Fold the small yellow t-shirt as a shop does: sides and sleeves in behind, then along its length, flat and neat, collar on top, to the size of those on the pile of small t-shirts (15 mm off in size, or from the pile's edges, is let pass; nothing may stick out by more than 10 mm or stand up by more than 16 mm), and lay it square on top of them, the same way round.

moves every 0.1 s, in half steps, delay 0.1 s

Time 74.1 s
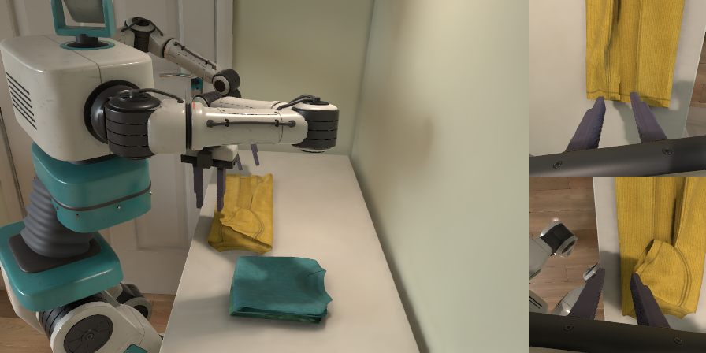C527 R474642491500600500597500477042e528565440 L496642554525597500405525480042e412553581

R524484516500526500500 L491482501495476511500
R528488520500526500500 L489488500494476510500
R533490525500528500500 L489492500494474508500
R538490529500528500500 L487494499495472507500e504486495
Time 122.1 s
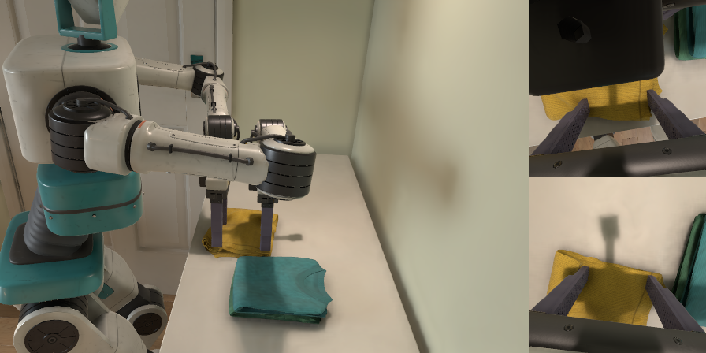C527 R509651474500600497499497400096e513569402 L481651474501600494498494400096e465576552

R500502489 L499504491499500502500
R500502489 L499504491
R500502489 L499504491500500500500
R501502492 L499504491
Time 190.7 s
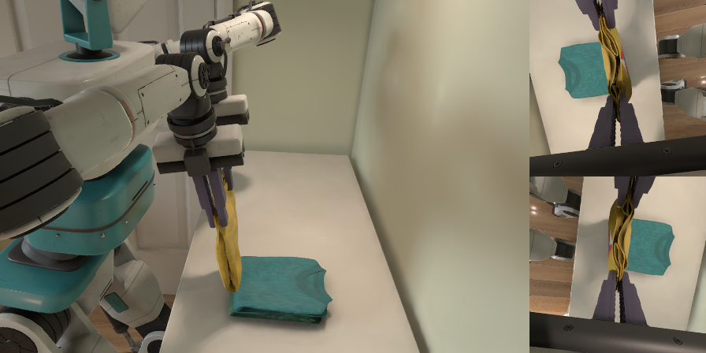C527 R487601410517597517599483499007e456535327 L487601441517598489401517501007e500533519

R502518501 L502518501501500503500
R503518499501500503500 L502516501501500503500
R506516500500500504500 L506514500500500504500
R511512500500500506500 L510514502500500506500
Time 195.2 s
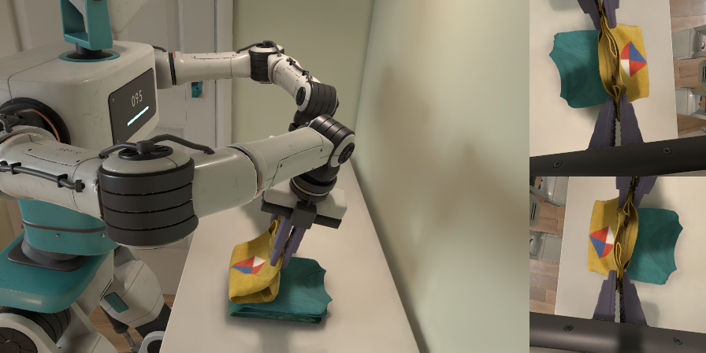C527 R514621411479596518598522499007e478549343 L514621441478597490402478501007e506555520

R516516498500500506500 L517514501500500506500
R517516501500500506500 L517516501500500506500
R519516501500500506500 L519516501500500506500
R520516499500500506500 L520516499501500507500
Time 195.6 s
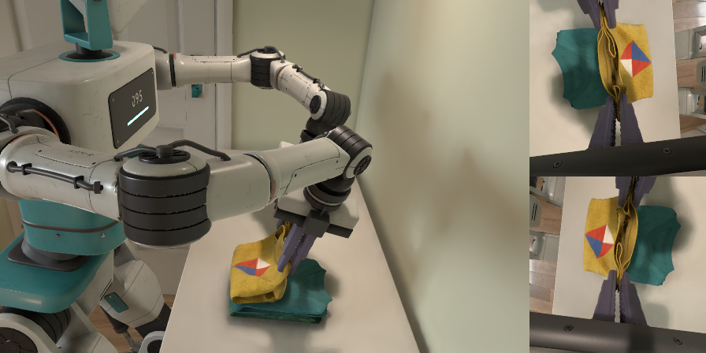C527 R518624411474595517596527499007e481552347 L518624441473596490404473501007e506558517

R520516499500500506500 L520516499501500507500
R520516499500500506500 L520516499500500504500
R519516501500500506500 L520516499500500504500
R519516501500500506500 L517518501500500506500
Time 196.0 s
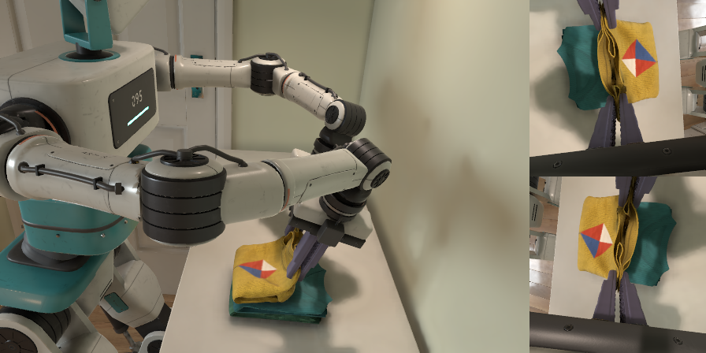C527 R522628411469593517595532499007e484555352 L522628441469594490405468501007e507561514

R518518499500500506500 L517518501500500506500
R518518499500502504500 L520516499500500506500
R517518501500500506500 L518516499501500507500
R517518501500500506500 L517518501501500507500
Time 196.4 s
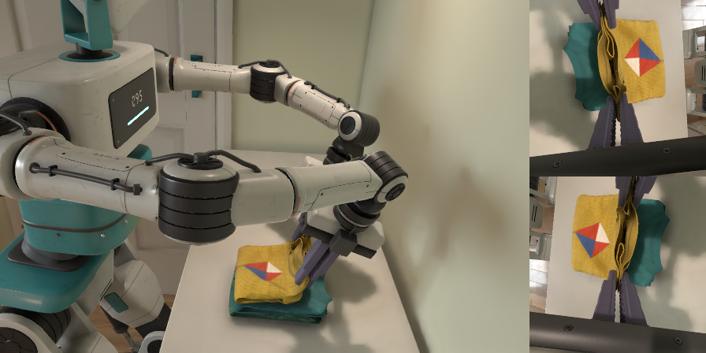C527 R526631411464592518593536498007e487558358 L526631441463592490407463501007e507564509

R517516501500500506500 L517518501500500506500
R515514500500500504500 L514514502500500504500
R513512501500500504500 L511512500500500504500
R507508499 L509508499
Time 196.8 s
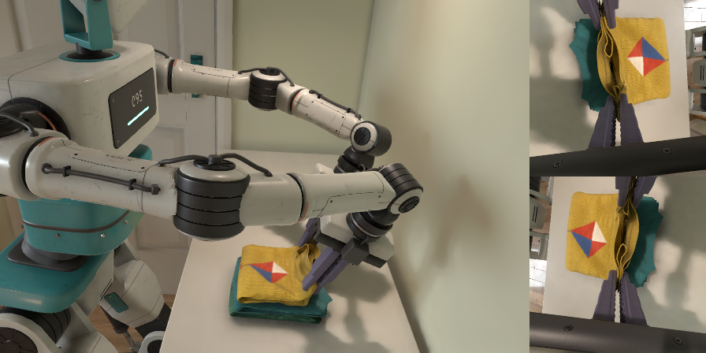C527 R530635411460590518591541499007e490562365 L530635441459591490409459501007e507567503

R504506500499500502500 L506506500
L502502501500500500500
hold
hold
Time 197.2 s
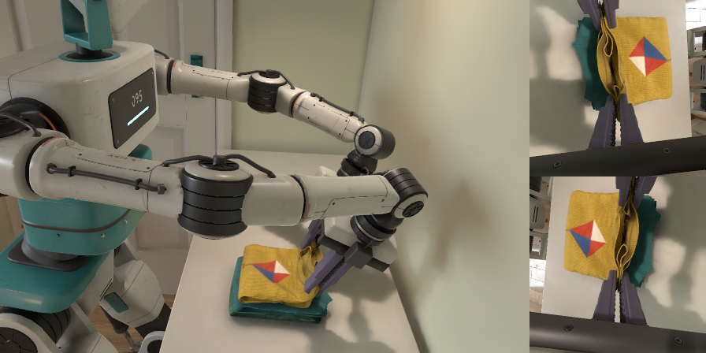C527 R530636411459589518591542499007e490563368 L531636441458590490409458501007e506568501

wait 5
R498498499 L500498500
R496496500 L498496499
R494492500501500498500 L494492500501500498500
R491488501500500496500 L489488500500500496500
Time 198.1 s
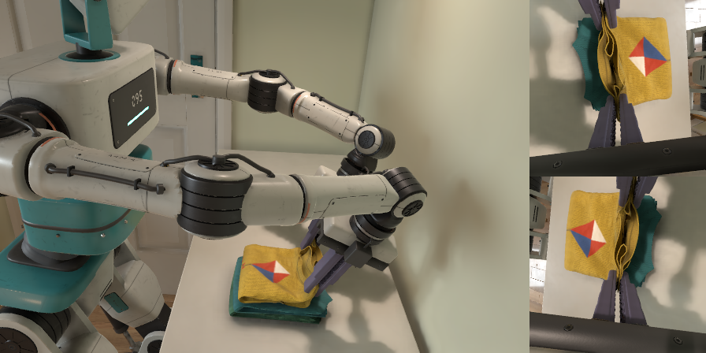C527 R530635411459590517591542499007e490563367 L531635441458590490409458501007e506568501

R487486501500500494500 L485484500500500494500
R483484499500500494500 L482482501500500494500e500482530
R481480499500500494500 L482482501499500493500e503476529
R480480501500500494500e485474468 L480482501499500493500e499482528
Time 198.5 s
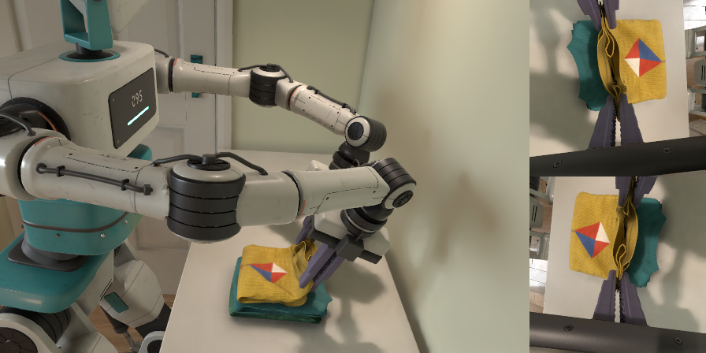C527 R527632411463591517593537499007e488560361 L528632441462592490407462501007e507565507

R480480501500500494500e486472470 L480480501500500494500
R480478501500500494500 L481478499500500494500
R480482501500500494500 L480482501500500494500
R480480501501500492500 L480480501499500493500
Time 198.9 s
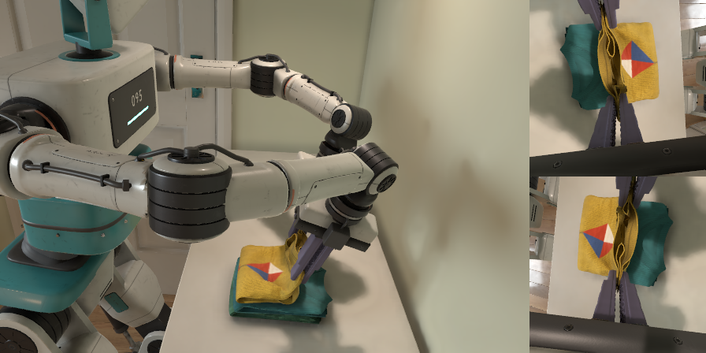C527 R523628411468593518595532499007e485555354 L523628441468594490405468501007e507561512

R480480501501500492500 L478480500499500493500
R481480499499500493500 L480480501500500494500
R480482501499500493500 L480482501500500494500
R480482501500500494500 L480482501500500494500
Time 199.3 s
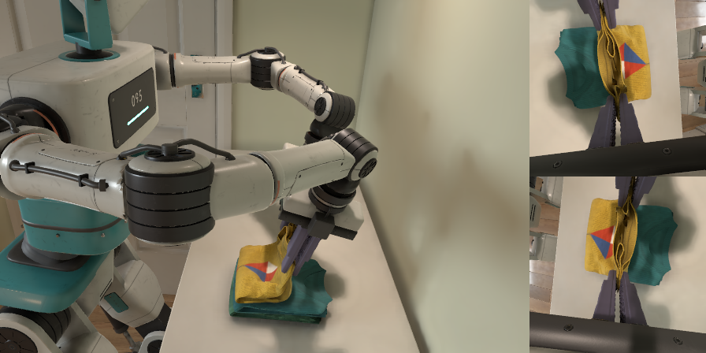C527 R519624411474595518597526499007e481551348 L519624441474596490404474501007e506558517

R480480501501500492500 L478480500499500491500
R480480501501500492500 L478480500499502491500
R478482500499500493500 L480482501500502494500
R480482501499500493500 L480482501500500494500
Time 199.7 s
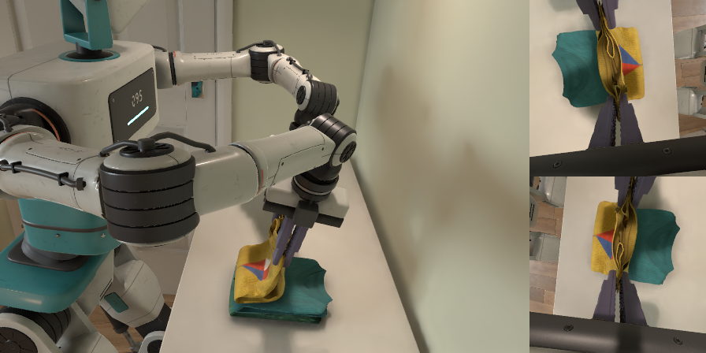C527 R514620411481596518598520499007e478548343 L514620441480597490402480501007e505555520

R480482501501500492500 L478482500501500492500
R478482500501500492500 L478480500499500491500
R478480500499500493500 L478480500499500493500
R480482501499500493500 L480482502500500494500
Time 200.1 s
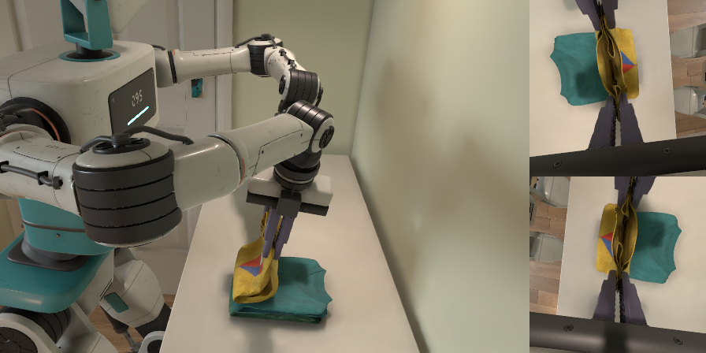C527 R510616411487597518599514499007e474545339 L510616441486599490401486501007e505551522

R480482501500500494500 L480482501500500494500
R478482500501500492500 L478482500500500494500e495474502
R478480500500500494500 L478482500500500494500e495476502
R478478500500500494500 L478480500500500494500
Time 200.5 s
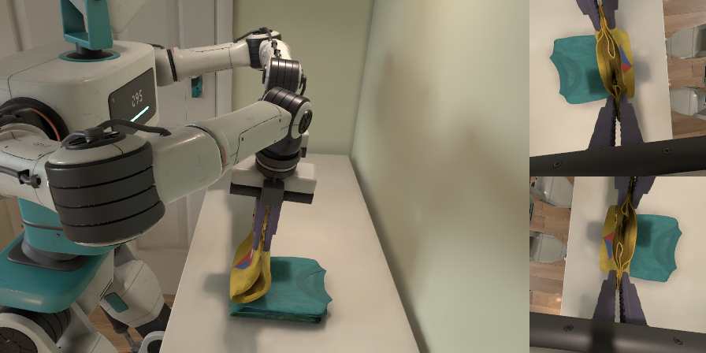C527 R505612411492598518600508498007e470543336 L505612441491599490400491501007e504547523

R478478500500500496500 L478478500500500494500
R478478500500500494500 L478478502500500494500
R478480500500498494500 L478478502500500494500
R478482500498500495500e484480491 L478480500500500494500
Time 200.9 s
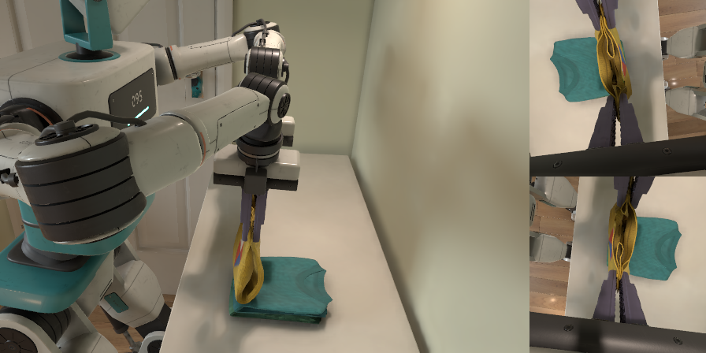C527 R500607411497598518600503498007e467540333 L501607442497599490400497501007e503543523

R478484500498500495500 L478484500500500496500
R478488502500500494500 L478488500500500496500
R476492501500500494500 L476492501500500494500
R474494500500500496500 L474496500500500494500
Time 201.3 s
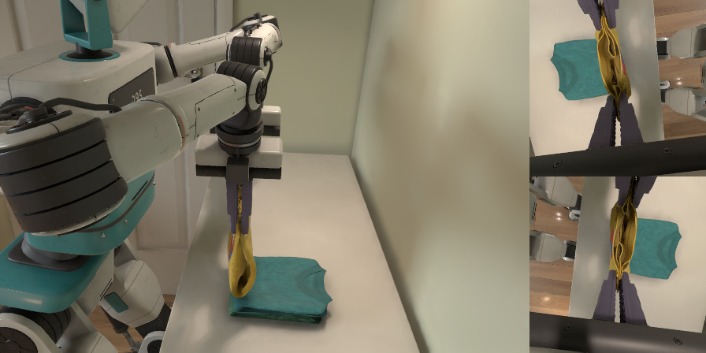C527 R495603411502598517600498499007e463537331 L496603442501599490400501501007e502540523

R471498501500500496500 L472498499500500496500
R470500500 L470500500
R472502499501500498500 L471502501499502497500
R474504500502500496500 L474504500500502496500
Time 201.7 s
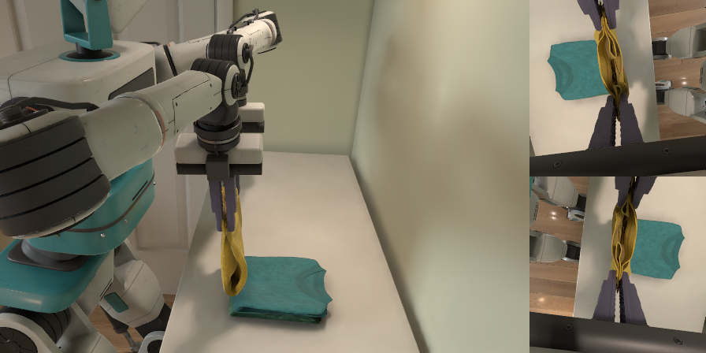C527 R489603411505598517600495498007e460537329 L490603442504599490400505501007e502538522

R480506501 L481506499
R489510500 L487510499
R494518500 L493518501
R494524500 L493524501
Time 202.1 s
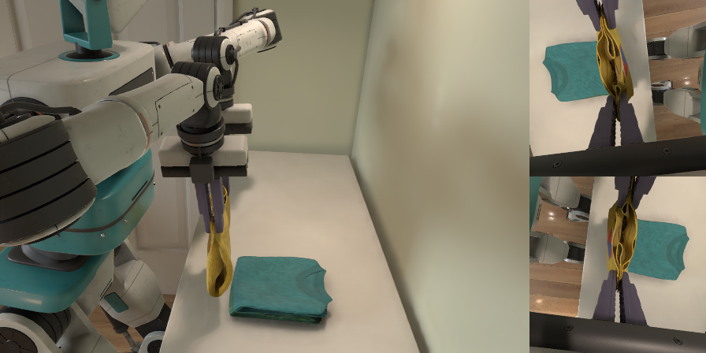C527 R485604411507598518600493498007e459537327 L485604442507599489400507502007e502537521

R496524500 L496524500
R497522501 L498522499
R498516499 L498516499
R498510499 L498510499
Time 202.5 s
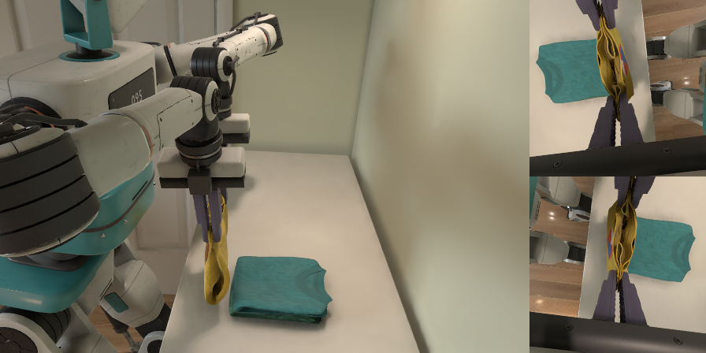C527 R484609411507598518600494498007e459539327 L484609442506599490400506502007e503539521

R500506500499500497500 L500506500
hold
hold
R500498500 L500498500
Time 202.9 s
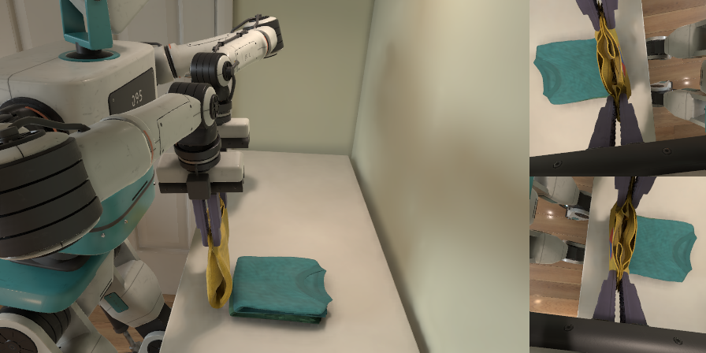C527 R484611411508598517600493498007e460540327 L484611442506599490400506502007e503540520

Le496490498
hold
hold
hold
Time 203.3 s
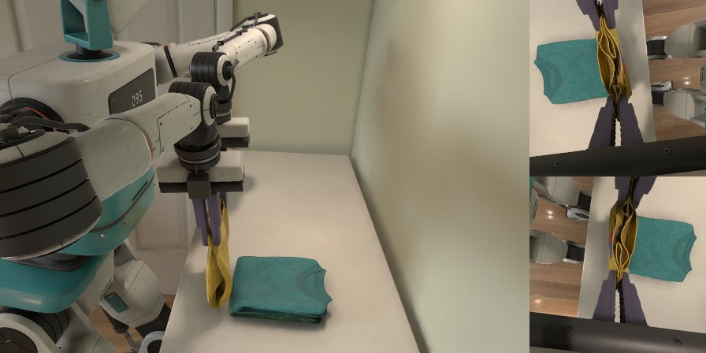C527 R484611411508598517600493498007e460540327 L484611442506599490400507502007e502539520

hold
hold
hold
R502500501 L502500501
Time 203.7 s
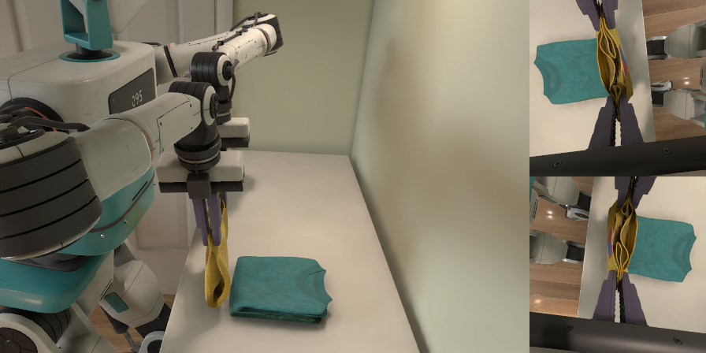C527 R484611411508598517600493498007e460540327 L484611442506599490400506502007e502539520

R504500500499500502500 L506500500
R509500499e503496503 L511500500
R513500499501500503500e501496503 L513500501501498503500
R518500499500500504500 L517500501500498504500
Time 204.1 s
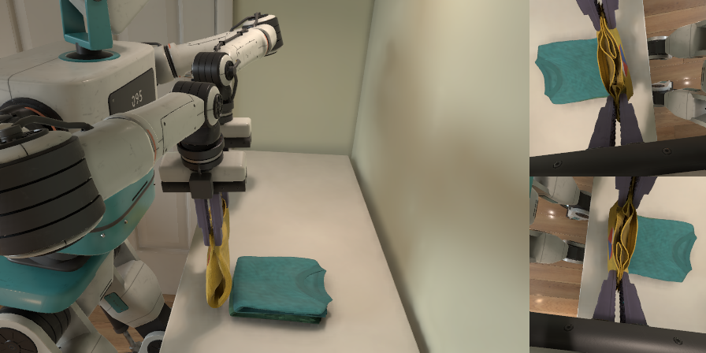C527 R485611411507598517600494499007e460540328 L485611442506599489400506502007e502539521

R520500499500500504500 L522500500500500504500
R523500501500500504500 L523500501500500504500
R524500499500500504500 L523500501500500504500
R524502499500500504500 L524502499500500504500
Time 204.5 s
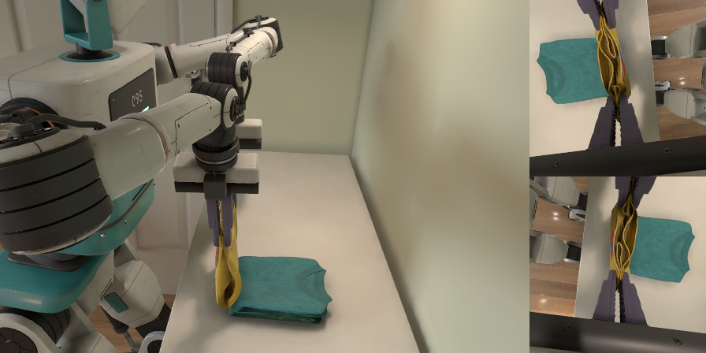C527 R489611411503598518600497499007e462540329 L490611442502599490400503501007e503541522

R523502501500500504500 L524502499500500504500
R523504501500500504500 L524504499500500506500
R524506499500500504500 L523506501
R524506499500500506500 L523506501498500504500
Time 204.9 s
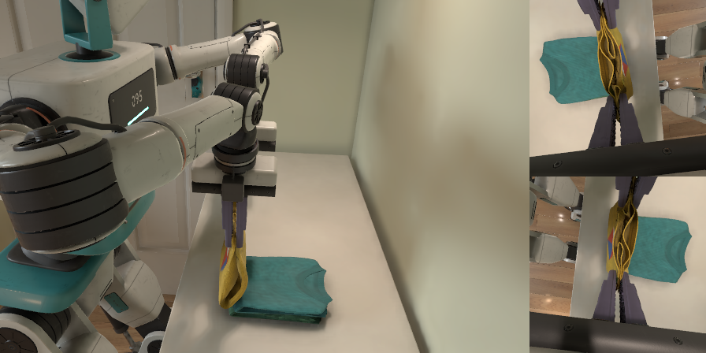C527 R494611411499598518600501499007e465541331 L495611442498599490400498501007e503544523

R522506498500500506500 L522506498500500506500
R522508500500500506500 L522508498500500506500
R522510500500500504500 L522508500500500506500
R522510500500500506500 L522510500500500506500
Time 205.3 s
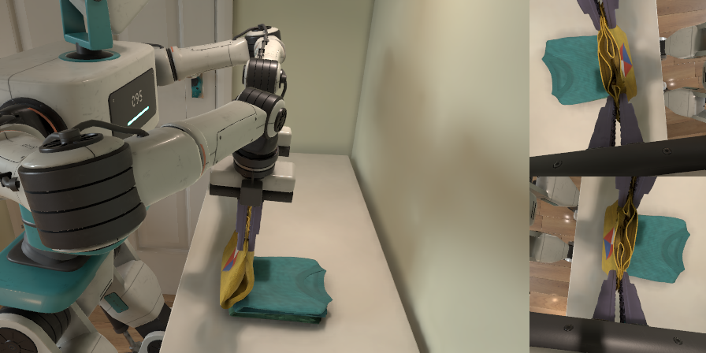C527 R500613411494598518600506499007e468543333 L500613441494599490400494501007e504547524

R522510500500500506500 L522512500501500507500
R522512500500500506500 L522512500501500507500
R520514499500500506500 L520512499500500506500
R520514499500500506500 L520512499500500506500
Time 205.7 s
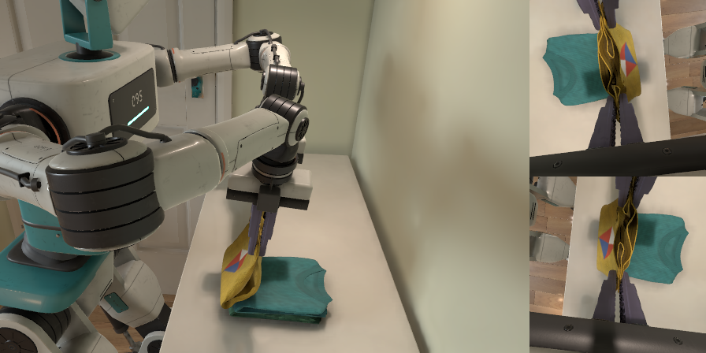C527 R504615411489598518599511499007e471545336 L505615442488599490401488501007e504550523

R520512499500500506500 L520512499500500506500
R520514499501500507500 L520514499500500506500
R520514499501500507500 L520516499500500506500
R520514499500500506500e516504520 L520516499501500507500
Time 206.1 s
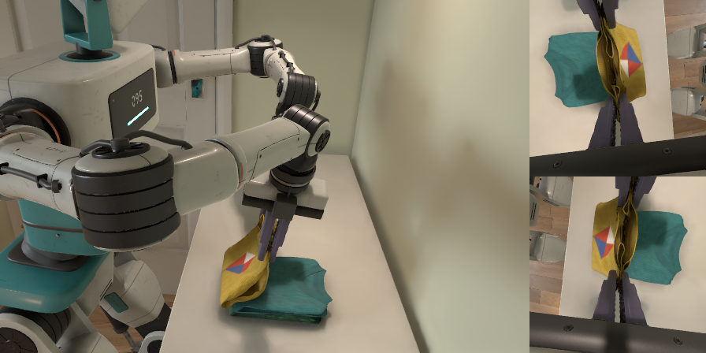C527 R509618411484597518599517499007e475547339 L509618441483598490401483501007e505553522

R518516499499500508500e516504520 L519516501501500507500e503506488
R517516501500500506500 L517516501500500506500
R517516501500500506500 L518514499500500506500
R518516499500500506500 L518516499500500506500
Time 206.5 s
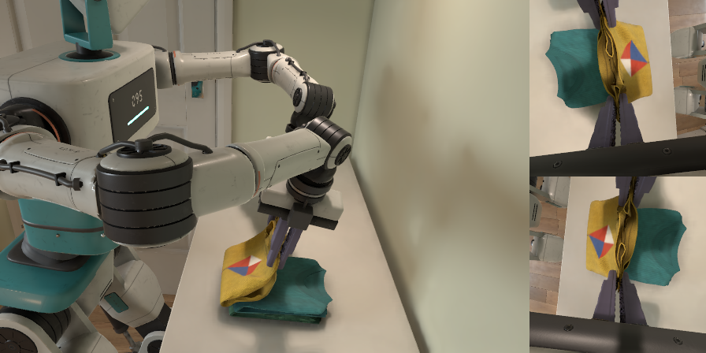C527 R513622411478596518597522499007e478549343 L513622442478597490403478501007e506555520

R518516499501500507500 L518516499500500506500
R517516501500500506500 L517518501500500506500
R517518501500500506500 L517516501501500507500
R517518501500500506500 L515518500501500507500
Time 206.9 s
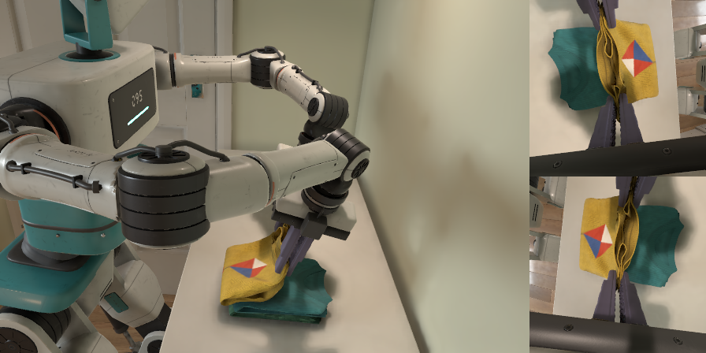C527 R517625411473595518596527499007e481552347 L517625441473596490404473502007e506558517

R515518500500500506500 L515518500500498506500
R515518500500500506500 L515518500500498506500
R517518501500500506500 L517518501500500506500
R516518498500500506500 L517518501500500506500
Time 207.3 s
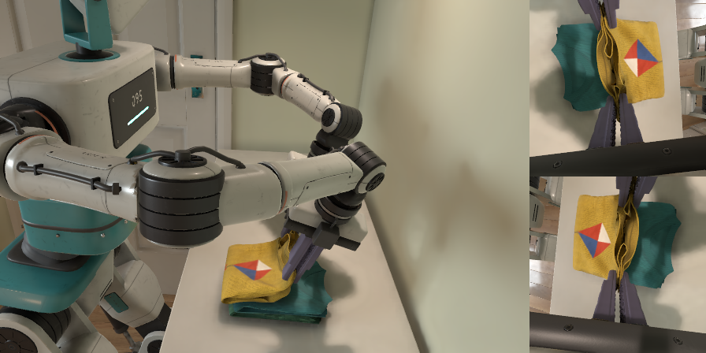C527 R520629411468593518595532499007e484555352 L520629441467594490405467501007e506562514

R515518500500500506500 L516518498500500506500
R515518500500500506500 L515518500500500506500
R515520500500500506500 L515518500501500507500
R515520500500500506500 L515518500501500507500
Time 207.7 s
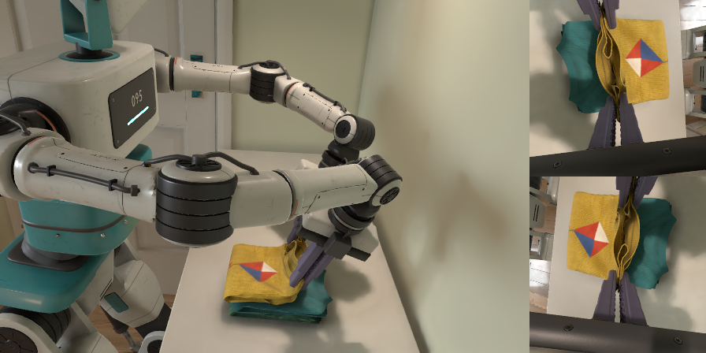C527 R524633411463591517593537499007e487559358 L524633441463592490407462501007e507565510

R513520499500500506500 L513520499500500504500
R513518499500500504500 L513518499500500504500
R513516501500500504500 L513516501500500506500
R511514500500500504500 L511516500
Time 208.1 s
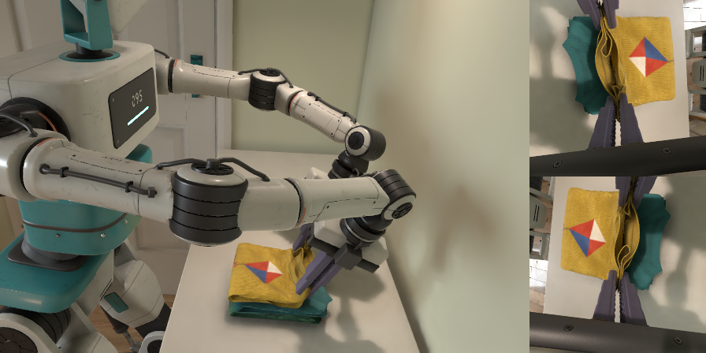C527 R527637411459589518591542499007e489563364 L527637441458590490409458501007e506568504

R508512501500500504500 L509514499500500504500
R506510500 L506508500
R504508500499500502500 L504506500
hold
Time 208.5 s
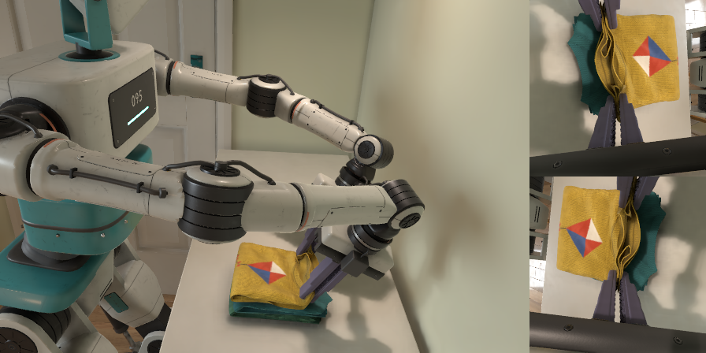C527 R529640411456588518589545499007e491566369 L529640441455589490411455501008e506570500

hold
hold
R503500499
hold
hold
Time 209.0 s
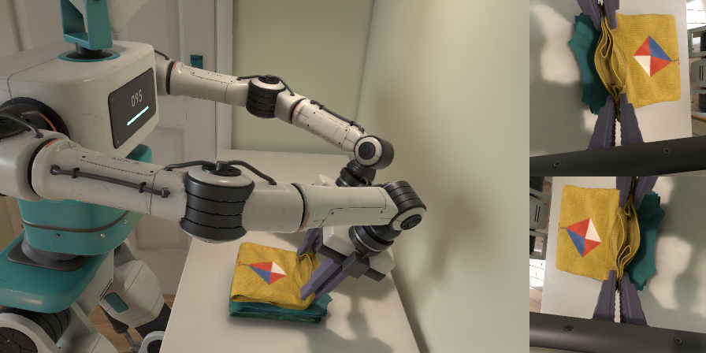C527 R529640411456588518589545499007e491566370 L529640441455589490411455501008e506570499

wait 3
L502502501
R503502499 L504502500
R506504500 L504504500
R506506500 L506504500
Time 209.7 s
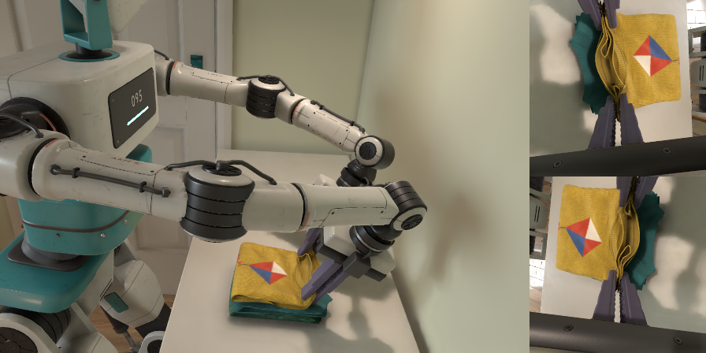C527 R529640411456588518589545499007e491566371 L530640441455589490411455501008e506570499

R507506499499500497500 L507506499
R507506499 L507506499501500498500
R509506499 L509506499
R509506499 L511506500499500497500
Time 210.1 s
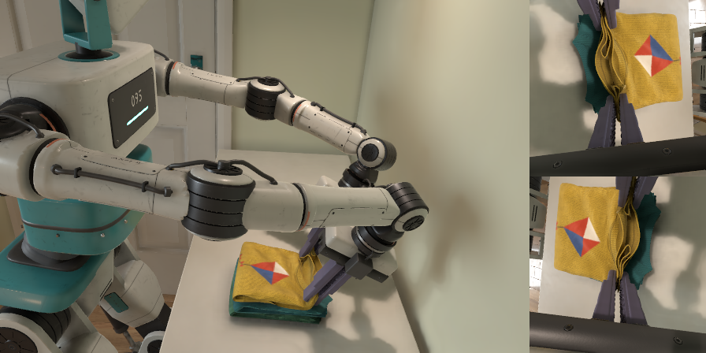C527 R530641411456588518590545499008e491567372 L531641441455589490411455501008e506571497

R507506499
R506504500499500497500 L506506500
R504504500 L506506500502500496500
hold
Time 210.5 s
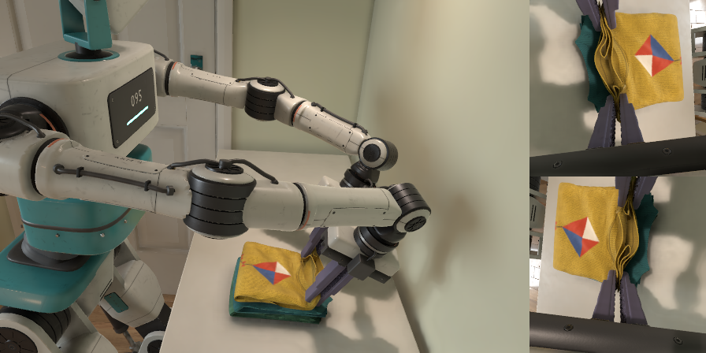C527 R531641411457588518590544499008e491567374 L531641441455589490411455501008e505571496

hold
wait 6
R504500500501502498510 L504502500
R504498500502502496508 L504498500500500496508
R506496500500500494500 L506498500500500494500
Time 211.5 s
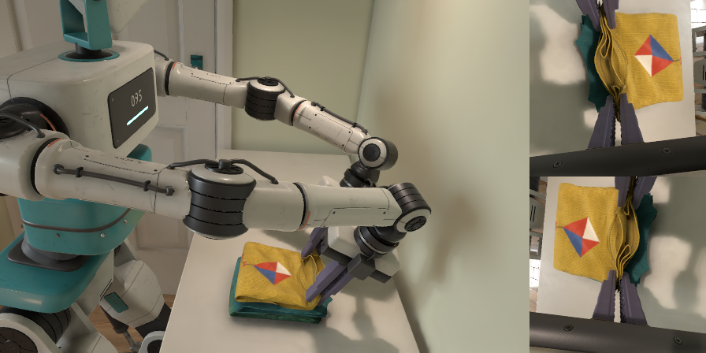C527 R532641411457588518590544499008e491567373 L532641441456589490410456501008e505571496

R506498500499500493515 L508498501499500493515
R506498500499500491500 L508498501499500491500
R509498499500500489515 L509498499500500489508e504484517
R509496499499500487500 L509498499501500487500
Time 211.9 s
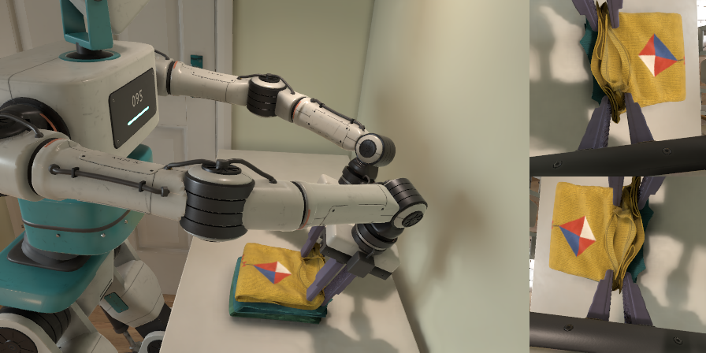C527 R533641411462591518592538499016e491565370 L533640441461592490408461501031e506570499

R509498499499500487523 L509498499500500485508
R509500499501500487500e491480475 L509500499500500485500
R509502499501500487508e494482478 L511502500499500487508
R511502500499500487500e492488477 L511502500499500487500
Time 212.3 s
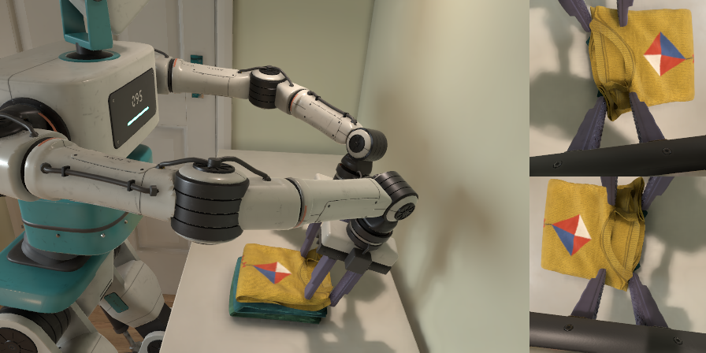C527 R535640411472594518596529499047e489562364 L535640441471595490404471501047e507566504

R510500502499500487508 L508500501499500487508
R510496502501500487500 L509498499499500487500
R509498499501500487507 L509498499500500489507
R509500499500500489500 L509500499501500492500
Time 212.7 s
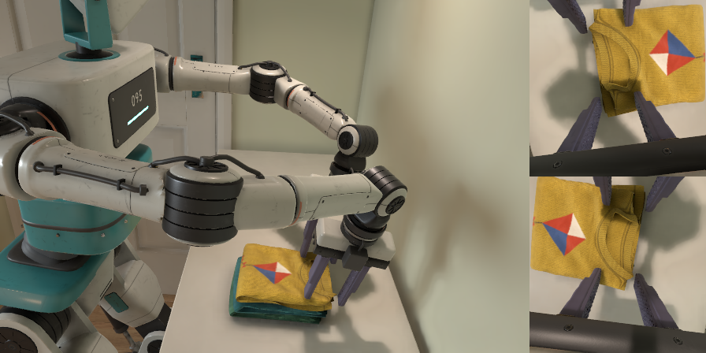C527 R537640411481597517598519499062e488560360 L537640441481598490402481501062e507564508

R507500499500500494504 L509500499500500494504
R507502499500500496500 L506500500500500496500
R506500500 L504500500499500497500
hold
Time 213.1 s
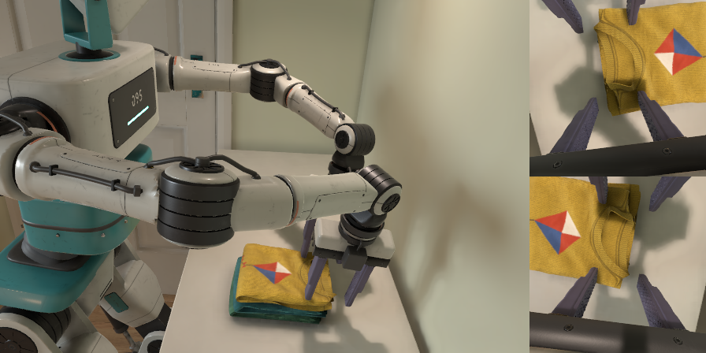C527 R539640410486598517599514499066e487559358 L539640441485598490401485501066e507563509

L502500501
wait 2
R500502500 L500498500
R500502500501500498500 L501496498501500498500
L503492499
